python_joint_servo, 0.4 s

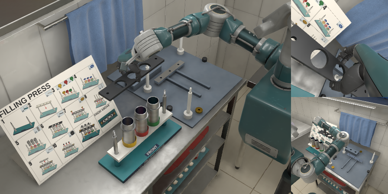R joints 100 6 -84 89 61 -101 77, 551 111 244, 0 -18 -98, 100 -3 0, 52, tips 15 13 124, 23 79 125, 5 80 125, -10 42 56, -22 42 51. Torso joints 639. Base. Camera -121 808 1036, 48 -55 -68, -76 -65 -1
arm.servo_j([1.745, 0.099, -1.473, 1.562, 1.069, -1.770, 1.337])
arm.gripper.move(0.052)
arm.move_thumb(0.015, 0.013, 0.124)
arm.move_index(0.023, 0.079, 0.125)
arm.move_middle(0.005, 0.080, 0.125)
arm.move_ring(-0.010, 0.042, 0.056)
arm.move_little(-0.022, 0.042, 0.051)
torso.move(0.639)
base.move(0.000, 0.000, 0.000)

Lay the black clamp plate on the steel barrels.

arm.servo_j([1.908, -0.095, -1.584, 1.559, 1.263, -1.743, 1.569])
arm.gripper.move(0.037)
arm.move_thumb(0.018, 0.054, 0.112)
arm.move_index(0.022, 0.058, 0.121)
arm.move_middle(0.005, 0.059, 0.119)
arm.move_ring(-0.011, 0.043, 0.056)
torso.move(0.640)
